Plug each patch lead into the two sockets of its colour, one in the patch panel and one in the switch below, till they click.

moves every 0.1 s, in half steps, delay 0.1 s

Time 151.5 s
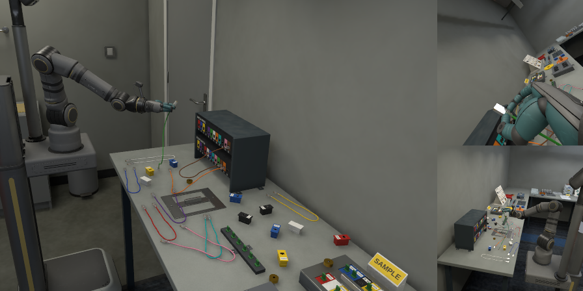C521 R461595585589515544544502410002t516527591i516547592m506538553e341550589

R514626461487550537500i503485489e583512511
R515626467488552538500e587528490
R524628475488546538500
R533630487488540535500e606570449
R550622505487528530500e611592438
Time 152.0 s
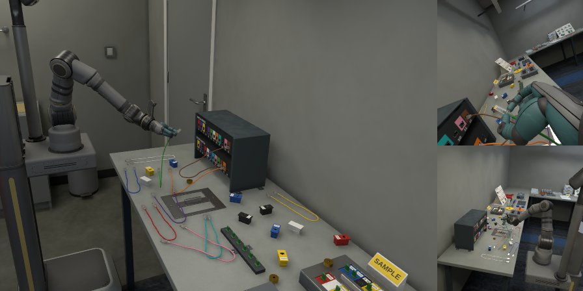C521 R466621578592538512513501401002t516527591i516547592m506538553e359556586

R561614520487516523500e609604447
R574604534488504518500t502514493i503487491e603614459
R583596542489498512500t501510496i502490494e595616475
R584588543489494509500t501511495i502490493e585620486
R583584542490494508500t502512494i503488492e577614504
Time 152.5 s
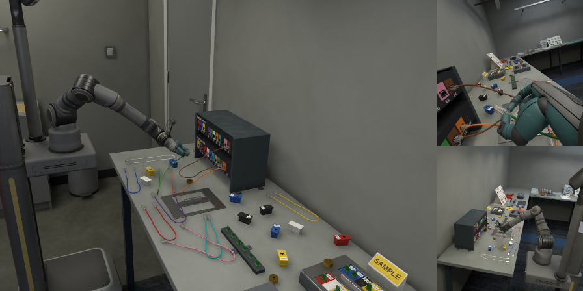C521 R479641583587550504507495400002t516527591i516547592m506538553e376574578

R579578540490494508500t502514493i503487491
R573572538491494506500t502515492i502486490
R559556531492494504500t502516491i504485489
R543540522
R525520513
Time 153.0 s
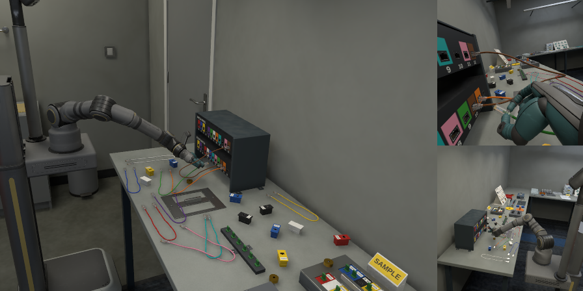C521 R494657591584554503511488401002t516527591i515547592m506538553e391596583

Rt501512494i502489492
Rt501507497i502493495
hold
Ri500492495
hold
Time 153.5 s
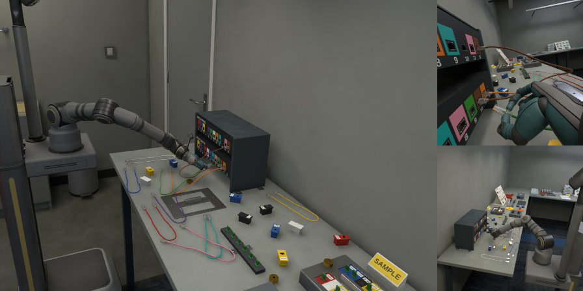C521 R495658591584554504512488401002t516527591i517547592m506538553e392597584

hold
hold
hold
hold
hold
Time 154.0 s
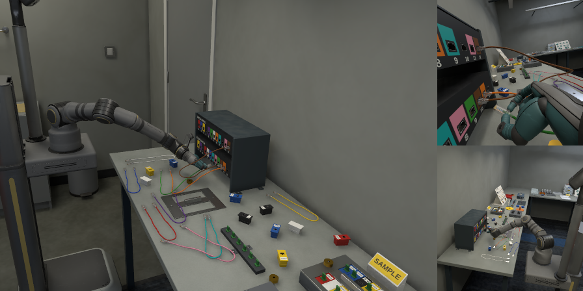C521 R495658591584554504512488401003t516527591i515547592m506538553e392597584

hold
hold
hold
hold
R489508516499500519500
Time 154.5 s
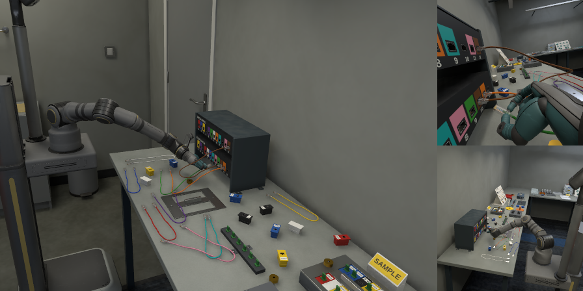C521 R495658591584554504512488401003t516527591i515547592m506538553e392597584

R477520533498500538500
R463532554499502562500
R454542568497502578500
R453550572498502581500t501508496
R458554565499502572500t501510495i502491494
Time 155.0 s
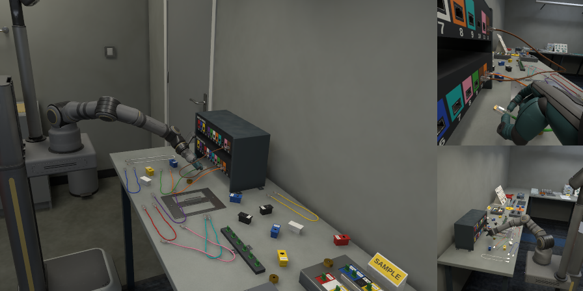C521 R488665601557582501514492401003t516527591i515547592m506538553e394596590

R468552546500502553500t501509496i502492495
R481548528500500532500t500507497i501493496
R489538512
R497528505500500507500
hold
